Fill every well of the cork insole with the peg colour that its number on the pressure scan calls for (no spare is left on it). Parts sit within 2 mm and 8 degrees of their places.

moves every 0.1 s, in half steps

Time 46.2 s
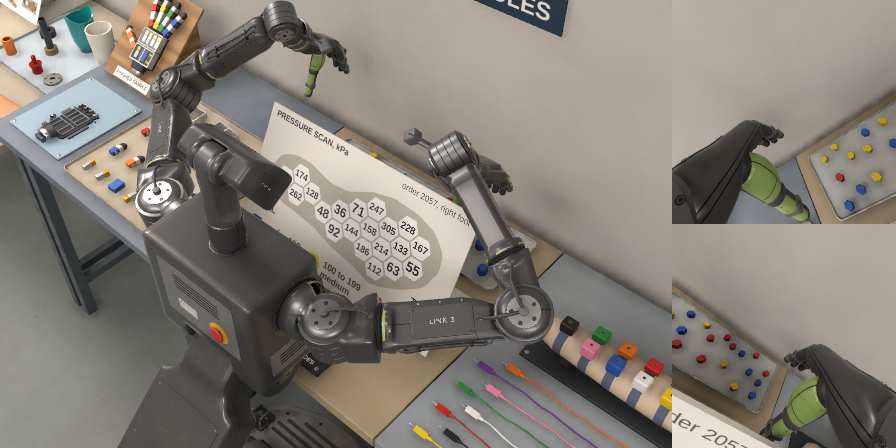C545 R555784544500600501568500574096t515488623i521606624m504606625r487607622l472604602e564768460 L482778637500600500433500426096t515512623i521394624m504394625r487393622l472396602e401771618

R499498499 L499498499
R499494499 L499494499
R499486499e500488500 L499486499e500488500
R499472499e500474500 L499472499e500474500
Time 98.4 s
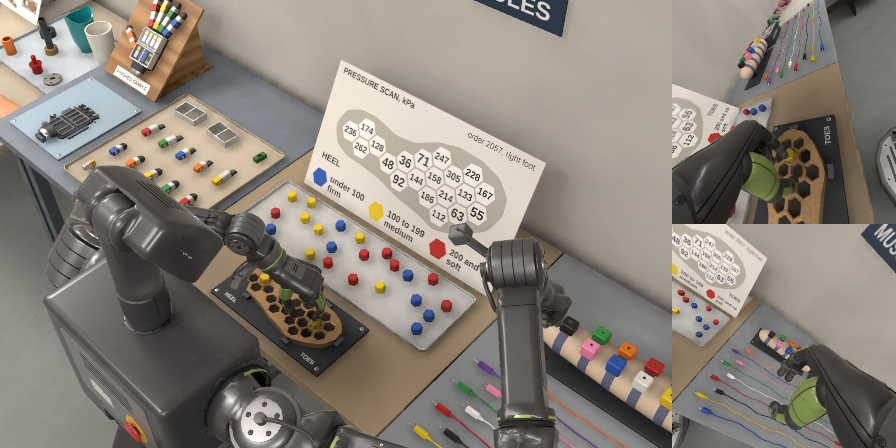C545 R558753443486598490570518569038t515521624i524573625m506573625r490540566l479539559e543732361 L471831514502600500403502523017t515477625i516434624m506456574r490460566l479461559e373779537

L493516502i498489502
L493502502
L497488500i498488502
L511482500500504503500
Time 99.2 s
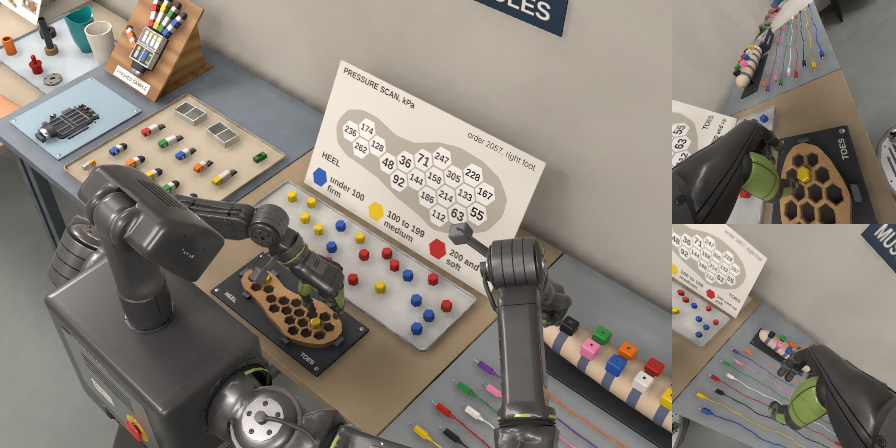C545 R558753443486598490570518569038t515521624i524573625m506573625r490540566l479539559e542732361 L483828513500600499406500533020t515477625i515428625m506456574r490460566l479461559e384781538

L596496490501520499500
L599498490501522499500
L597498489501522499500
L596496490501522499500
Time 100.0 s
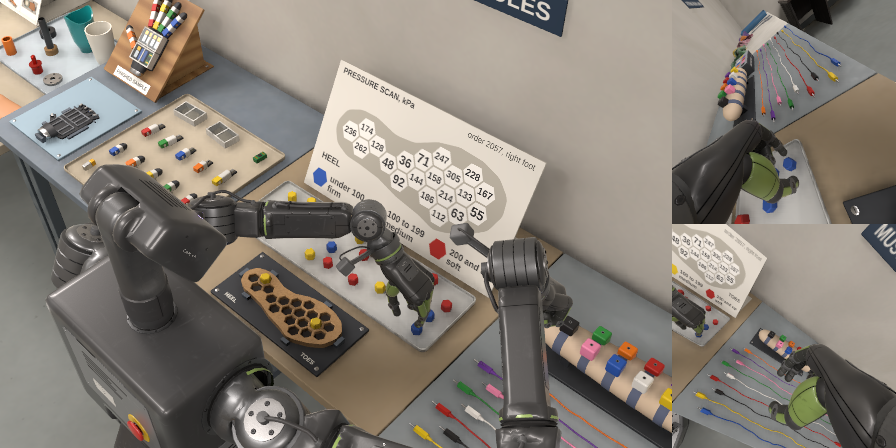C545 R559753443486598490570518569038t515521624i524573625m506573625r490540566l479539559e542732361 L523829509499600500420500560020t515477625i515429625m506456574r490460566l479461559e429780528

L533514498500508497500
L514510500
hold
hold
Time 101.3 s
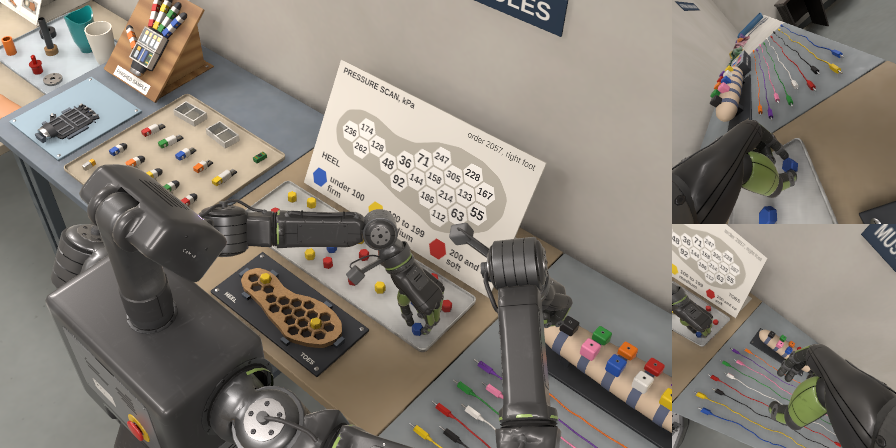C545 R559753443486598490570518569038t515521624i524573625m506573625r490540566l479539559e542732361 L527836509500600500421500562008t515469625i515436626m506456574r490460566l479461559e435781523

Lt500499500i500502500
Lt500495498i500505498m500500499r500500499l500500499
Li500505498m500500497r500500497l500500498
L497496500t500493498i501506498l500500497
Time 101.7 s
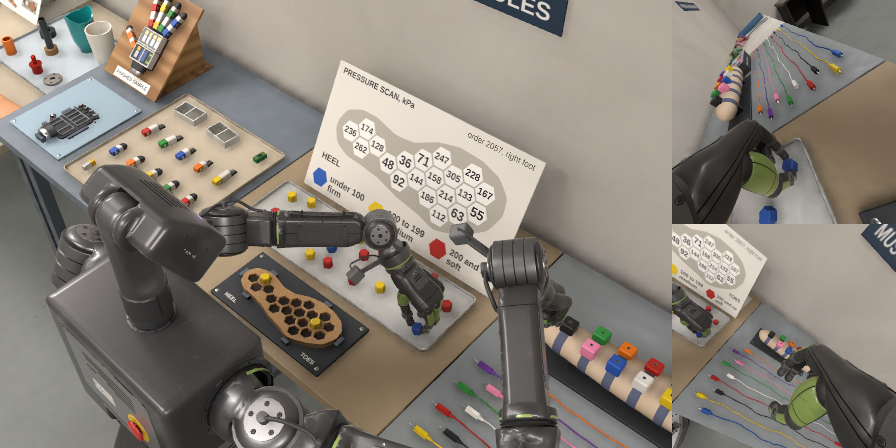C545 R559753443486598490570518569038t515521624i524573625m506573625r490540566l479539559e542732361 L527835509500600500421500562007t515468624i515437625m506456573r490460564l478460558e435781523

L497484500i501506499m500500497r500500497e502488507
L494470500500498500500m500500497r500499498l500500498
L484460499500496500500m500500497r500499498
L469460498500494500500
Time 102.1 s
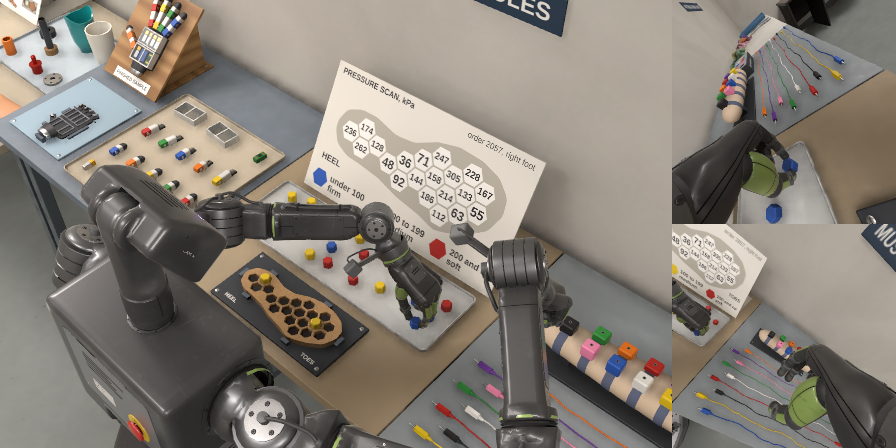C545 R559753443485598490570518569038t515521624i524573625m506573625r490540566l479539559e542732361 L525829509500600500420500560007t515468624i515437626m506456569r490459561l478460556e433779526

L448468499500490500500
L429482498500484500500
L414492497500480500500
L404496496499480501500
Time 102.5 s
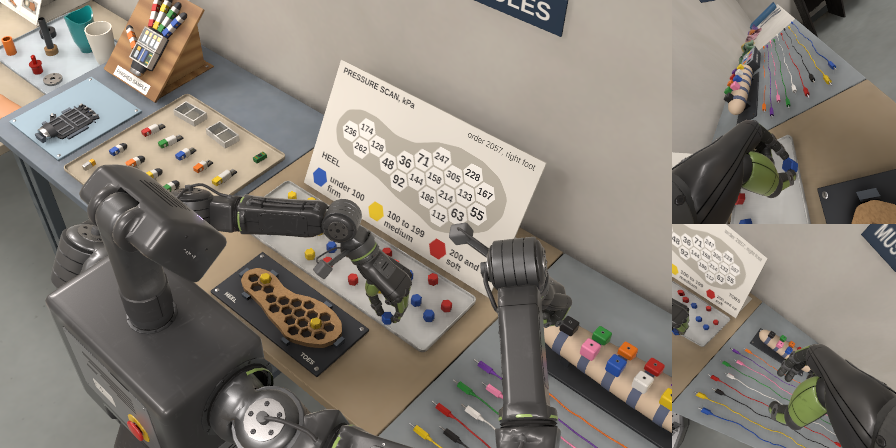C545 R559753443485598490570518569038t515521624i524573625m506573625r490540566l479539559e542732361 L512826509500600501414500551007t515468624i515437626m506456569r490459561l478460556e418780534

L398498496499478501500
L400498494500478500500
L401498496500478500500
L401498496499478501500
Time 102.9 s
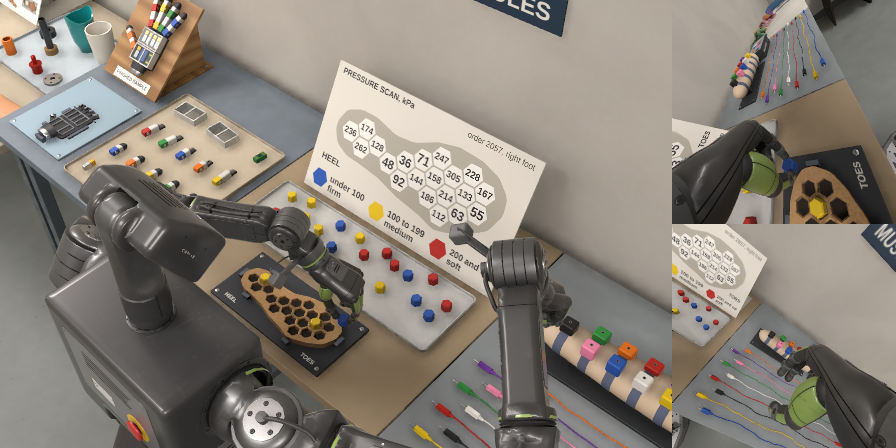C545 R559753443485598490570518569038t515521624i524573625m506573625r490540566l479539559e542732361 L487826508500600501406500534007t515468624i515437626m506456569r490459561l478460556e395781538

L409500495499480501500
L424502495499484501500
L443504498500488500500
L465508499500492500500
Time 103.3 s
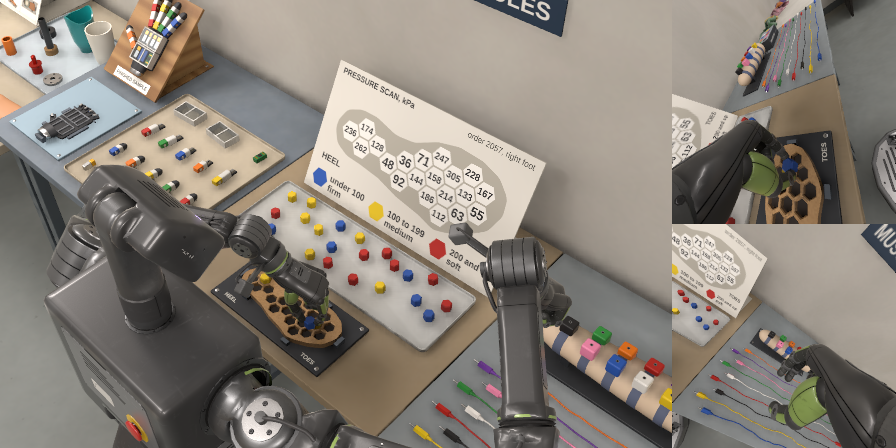C545 R558753443486598490570518569038t515521624i524573625m506573625r490540566l479539559e542732361 L473827507501600500403500523007t515468624i515437626m506456569r490459561l478460556e378780538

L482516499t502494499l501499499
L493520499
L497520500
L499516499
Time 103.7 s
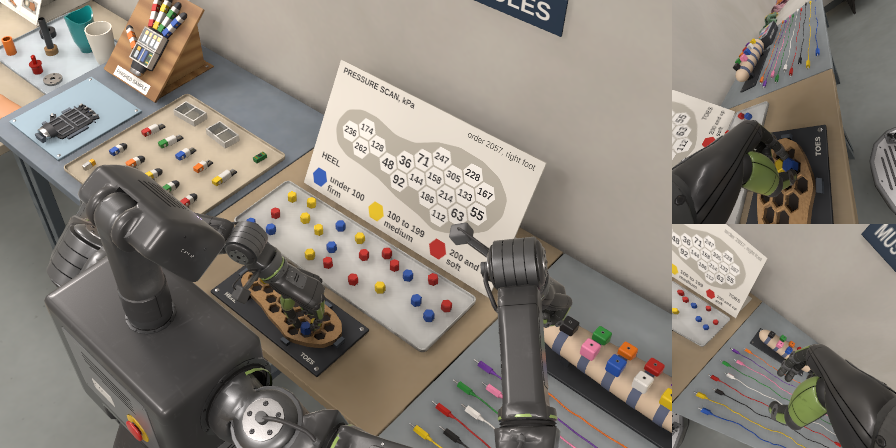C545 R559753443485598490570518569038t515521624i524573625m506573625r490540566l479539559e542732361 L471831507500600500403500522007t516468625i515437626m506456569r490459561l479459555e376781537

L499510499
hold
hold
hold
L500500500500504500500t500497499i500503499
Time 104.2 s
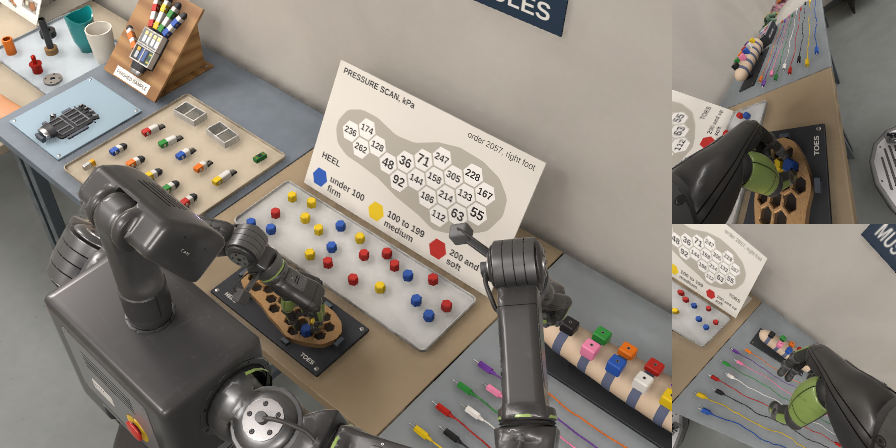C545 R559753443486598490570518569038t515521624i524573625m506573625r490540566l479539559e542732361 L471832507500600500403500522007t516468625i515437626m506456569r490459561l479459555e376782536

L500500500500508500500t499500500i500501500
L499500501t500502500i500498500
Lt500504500i500495500
Lt500509500i500491500m500500501r500500501l500500501
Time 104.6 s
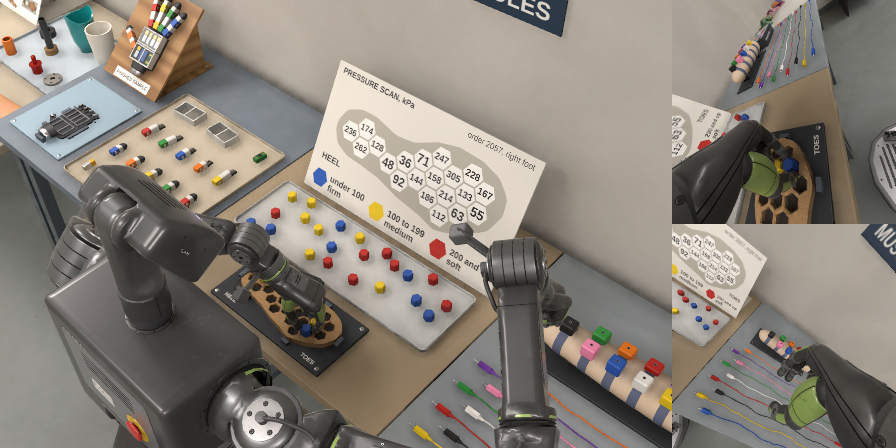C545 R559753443486598490570518569038t515521624i524573625m506573625r490540566l479539559e542732361 L472833507500600500403500526010t516471625i515435626m506456569r490459561l479459555e376781537

Li499493500m500500502r500500502l500501502
Lt499505500m500501503l500502503
Li500500499m500501503r500500502
Lt499499500i500501500m500500502r500500502l500500502
L499498499m500500502r500500502
L499496499t500499499r500500502l501500502
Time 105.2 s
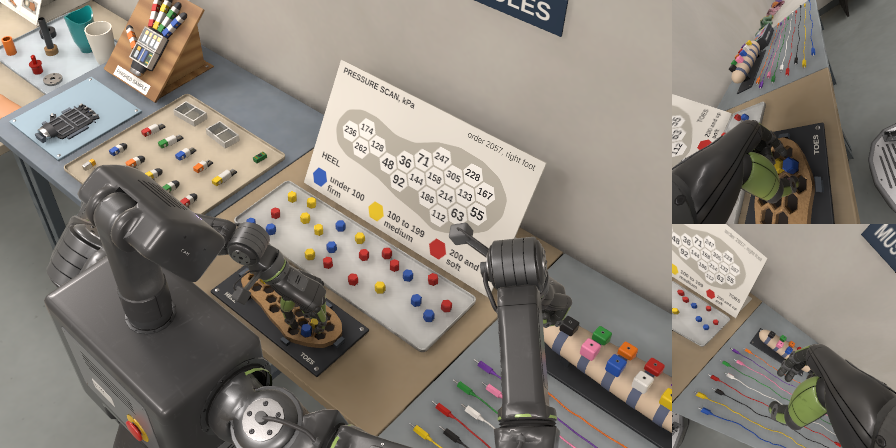C545 R559753443486598490570518569038t515521624i524573625m506573625r490540566l479539559e542732361 L472833507500600500403500526020t515477625i515429626m506457573r490459564l478461558e376781537

L499484499m500500502
L493472502
L475478509
L458492515
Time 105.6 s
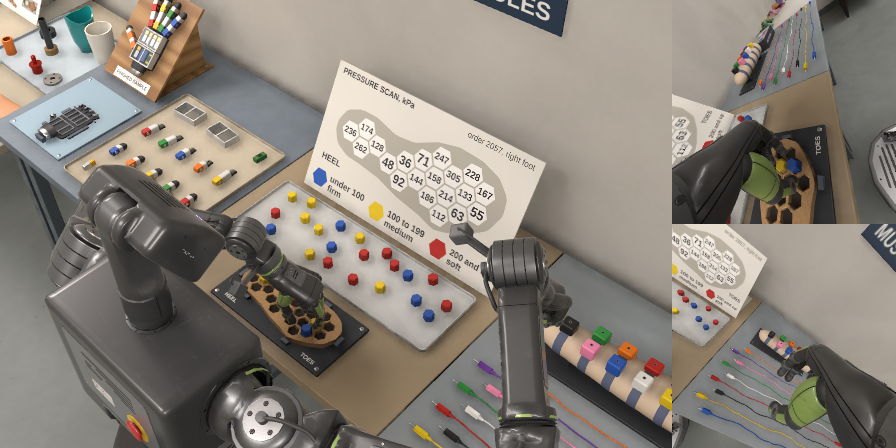C545 R559753443485598490570518569038t515521624i524573625m506573625r490540566l479539559e542732361 L470829508500600500403500526019t515477624i515429626m507457574r490459566l479461560e374779538

L465500510
L486504503
L499508499
L501512499
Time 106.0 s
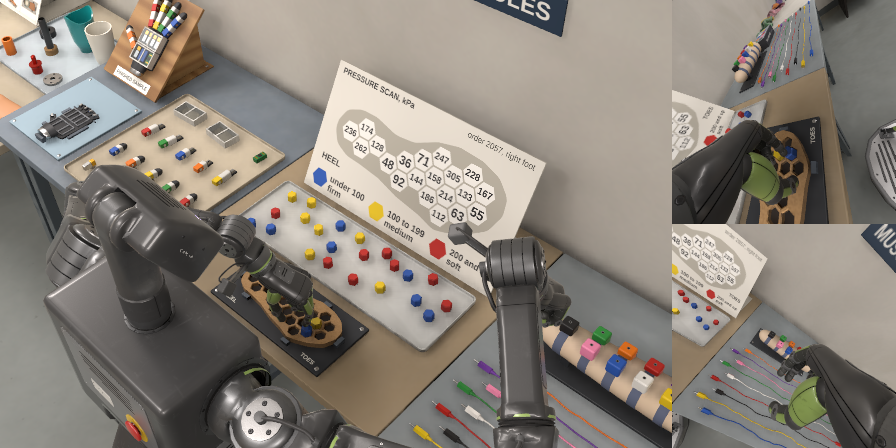C545 R558753443486598490570518569038t515521624i524573625m506573625r490540566l479539559e542732361 L466830509500600500403500526018t515477624i515430626m507457574r490459566l479461560e370777537

L499516499
L497520500
L497522500i500497500
R497498500 L499520499
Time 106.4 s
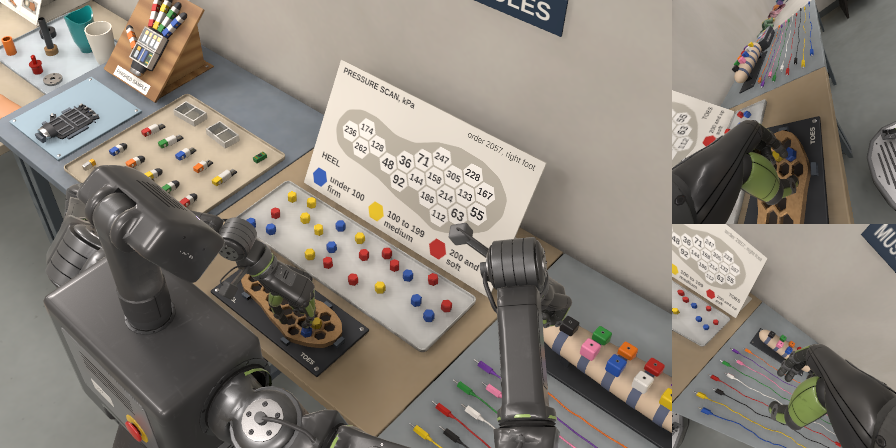C545 R558753443486598490570518569038t515521624i524573625m506573625r490540566l479539559e543732361 L466831509502600500403502526017t515477624i515433625m507457574r490459566l479461560e370778537

L496520499i500494501
Li499493502
Li499492502
Li499491502
L492516500i499490502
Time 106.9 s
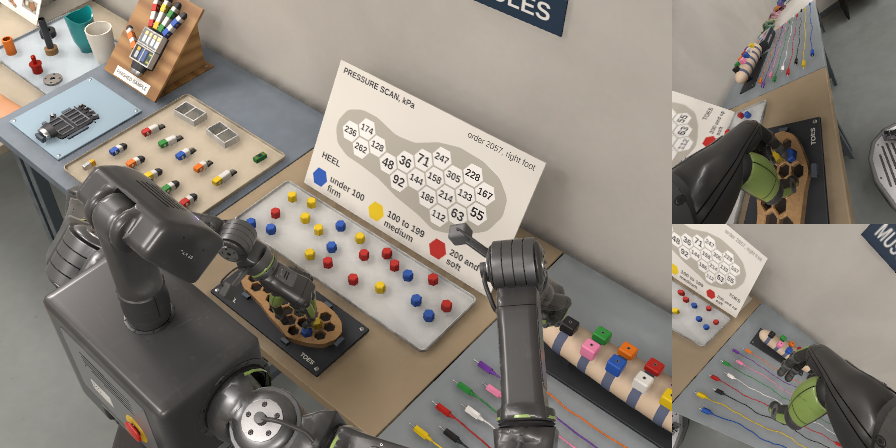C545 R558753443486598490570518569038t515521624i524573625m506573625r490540566l479539559e543732361 L467831509502600500403502526016t515477624i516434624m507457574r490459566l479461560e370778537

L492502500i499489503e503492506
L496486501i499488503
L507482510500496503500i499490502
L517484520500490500500i500501500
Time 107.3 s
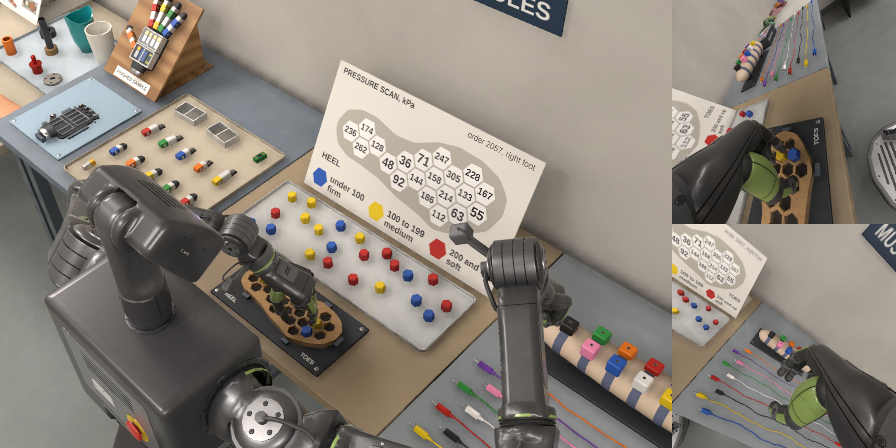C545 R559753443486598489570518569038t515521624i524573625m506573625r490540566l479539559e543732361 L467829511500600499403500524022t515477624i515422627m507457574r490459566l479461560e371777538

L529488534500484500500i500506499
L542492549501478501500i501507499
L553496563501470501500
L560498570500466500500i500502499
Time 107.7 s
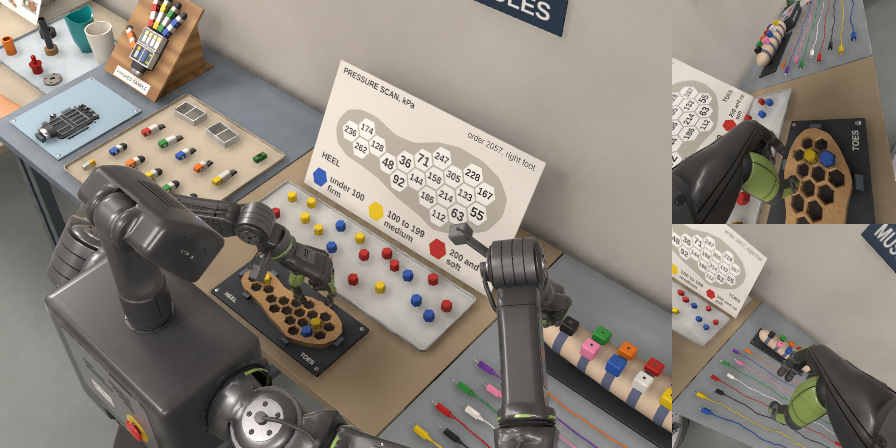C545 R558753443486598490570518569038t515521624i524573625m506573625r490540566l479539559e542732361 L478828522500600500400500505019t515477624i515429626m507457574r490459566l479461560e378778539

L563498573501466499500
L562500571501466499500
L556502566501468499500
L546506556501472499500
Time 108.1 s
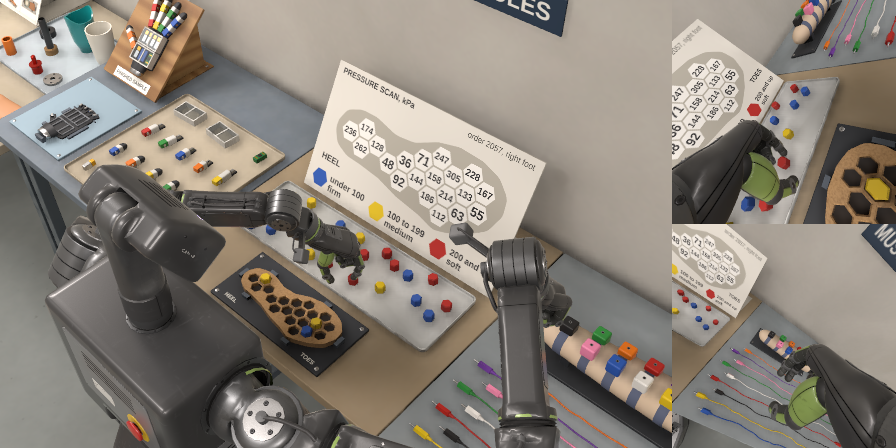C545 R559753443486598490570518569038t515521624i524573625m506573625r490540566l479539559e542732361 L491829537500600499402500481019t515477624i515429625m507457574r490459566l479461560e389781538

L533512541501480499500
L522514527503488500500
L509510511
L500502503500498500500
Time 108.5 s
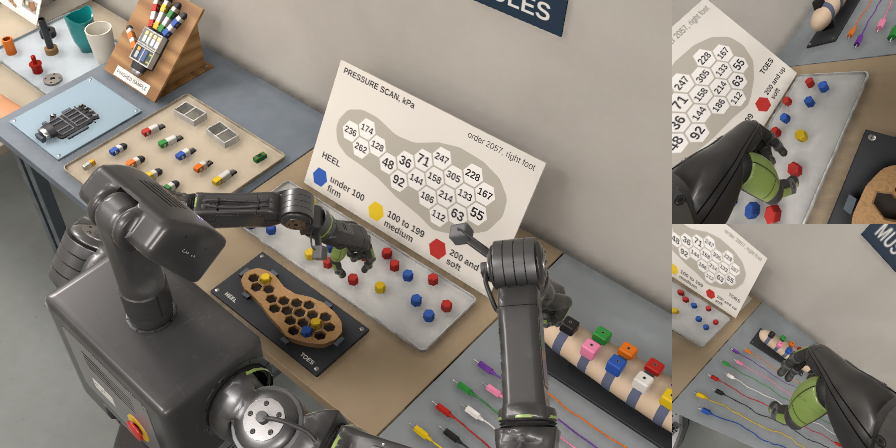C545 R559753443486598490570518569038t515521624i524573625m506573625r490540566l479539559e542732361 L495831542500600500404500473019t515477624i515429625m507457574r490459566l479461560e395783537

hold
hold
L497514500t500497500i500504500
L497528500
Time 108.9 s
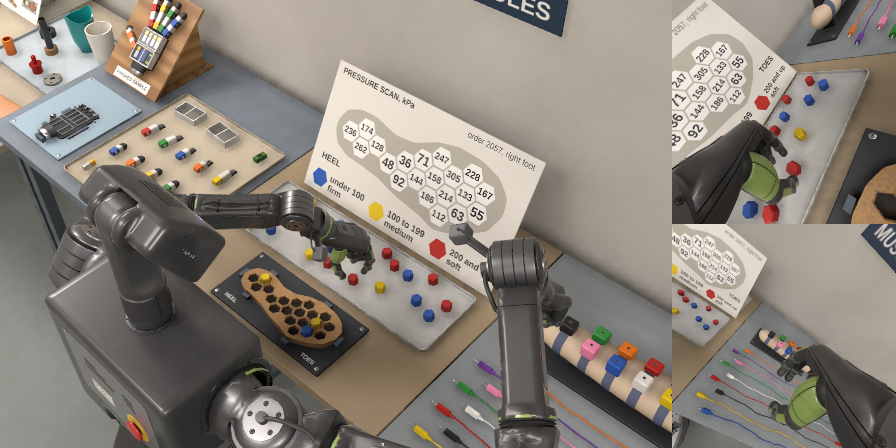C545 R559753443486598490570518569038t515521624i524573625m506573625r490540566l479539559e542732361 L495834543500600500404500472017t515476624i515431625m507457574r490459566l479461560e395784537

L496520499t500497500
L497504500501500499500t500497500i500504500
Lt500497500i500504500
Lt500497500
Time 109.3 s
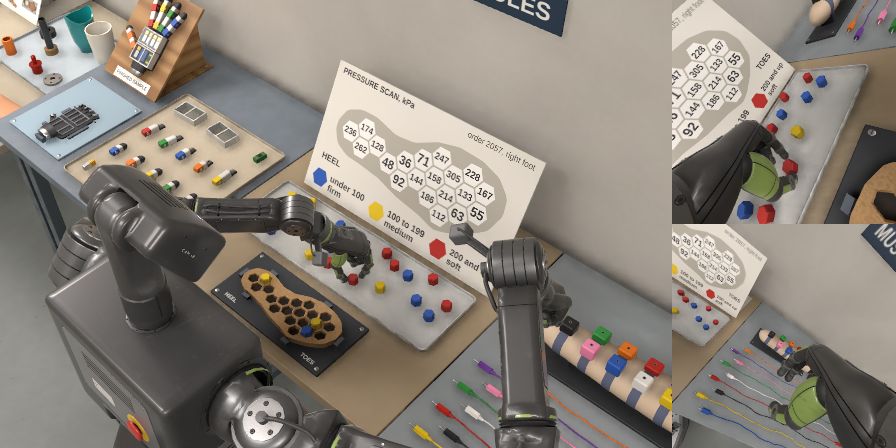C545 R559753443486598490570518569038t515521624i524573625m506573625r490540566l479539559e542732361 L495835543500600500404500473011t515472624i515436625m507457574r490459566l479461560e395785536

Lt500497500i500504500
Lt499497500i500504500
Lt499497500i500504500
L497496500t500499500i500501500
L497484500t501497499i501503499m500500498r500500498l500499498
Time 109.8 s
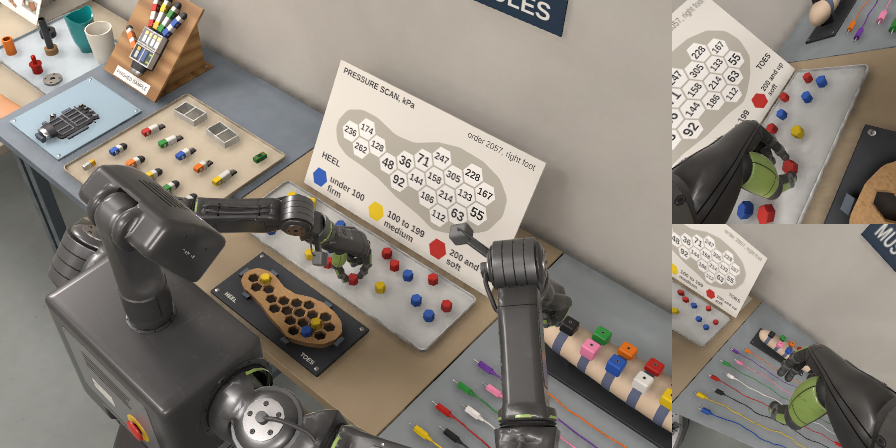C545 R559753443486598490570518569038t515521624i524573625m506573625r490540566l479539559e542732361 L495835543500600500404500473008t515470624i515438626m507457574r490459566l479461560e395785536

L496470499m500500497r500500497l500500497
L491460492500496500500t501495499i501505499m500500497e496482510
L481460482500490500500m500500497r500500497l500500498
L470470468500484500500m500500497l500499498
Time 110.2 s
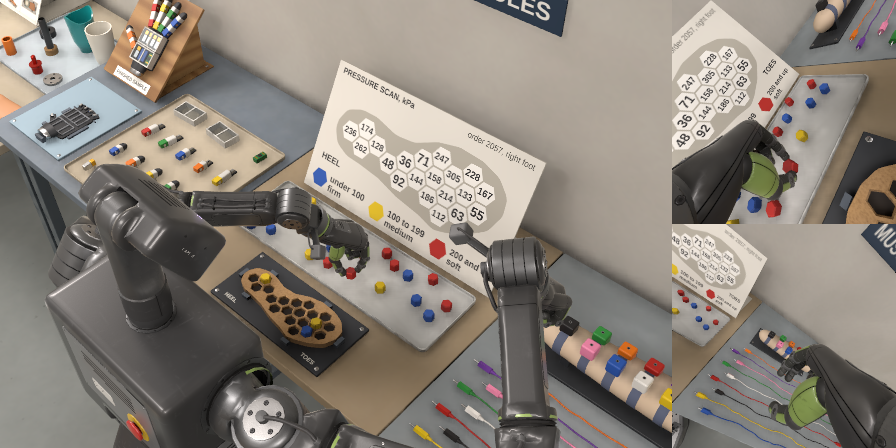C545 R559753443486598490570518569038t515521624i524573625m506573625r490540566l479539559e542732361 L493828541500600500405500469008t515470624i516439626m507457571r490459562l479461557e393782538

L460482455500476500500
L451490444500470500500
L443496438499468501500
L440498436499466501500
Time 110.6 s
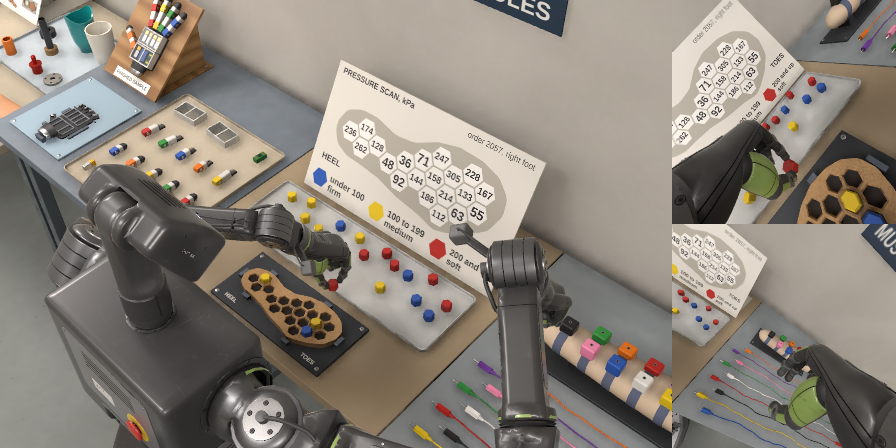C545 R559753443486598490570518569038t515521624i524573625m506573625r490540566l479539559e542732361 L483826529500600500413500450008t515470624i516439626m507457569r490459561l478460555e387786535

L443498436500466500500
L450500443500470500500
L456504451499474501500e498522482
L467506462499480501500e500518486
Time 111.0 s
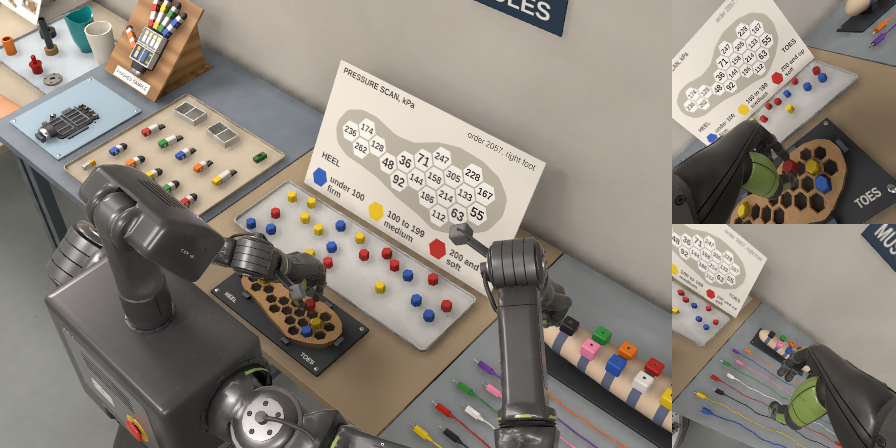C545 R559753443486598490570518569038t515521624i524573625m506573625r490540566l479539559e542732361 L473826518501600500426501433008t515470624i516439626m507457569r490459561l478460555e384791531

L478508476500486500500e500514489
L487512487
L494516494
L497516500
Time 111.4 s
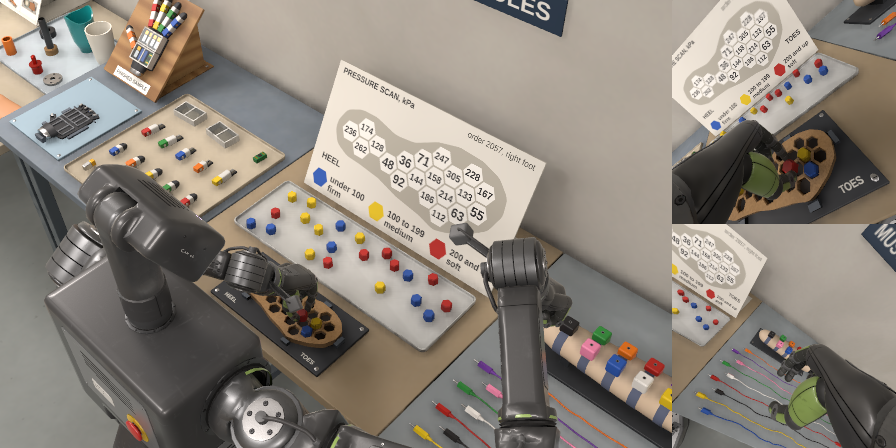C545 R559753443486598490570518569038t515521624i524573625m506573625r490540566l479539559e542732361 L469828514501600500432501427008t515470624i516439626m507457569r490459561l478460555e384794529

L499512501
L497506500
L497502500
hold
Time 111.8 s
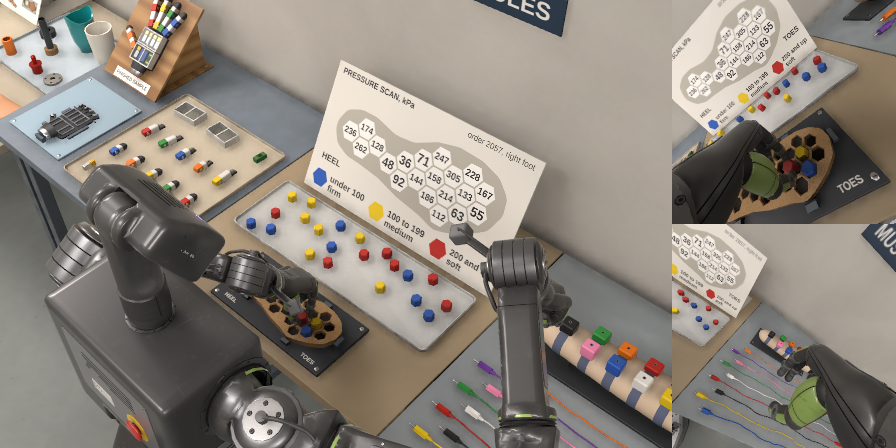C545 R559753443486598490570518569038t515521624i524573625m506573625r490540566l479539559e542732361 L469831514500600500432500427008t515470624i516439626m507457569r490459561l478460555e383794528

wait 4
L497500500
hold
hold
hold
L499502499500498500500
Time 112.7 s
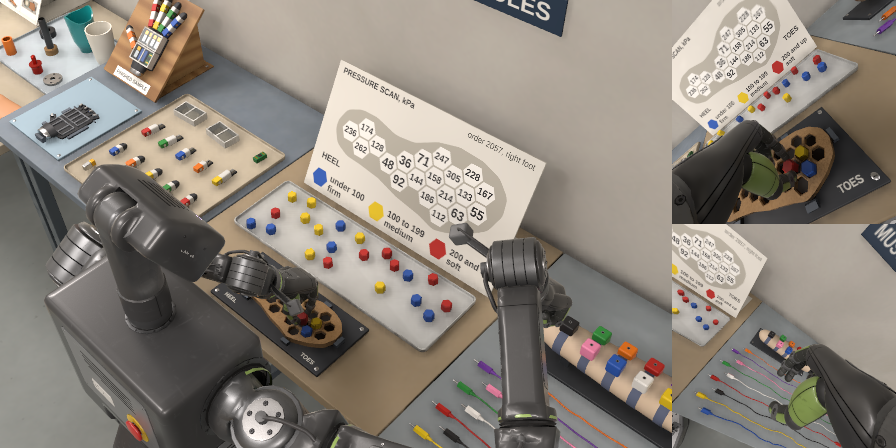C545 R559753443486598490570518569038t515521624i524573625m506573625r490540566l479539559e542732361 L469831514500600500432500427008t515470624i516439626m507457569r490459561l478460555e383794528

L499506499500496500500
L499504499
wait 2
L499500501t501498499i500502499
L500500500500502500500t500499500i500501500
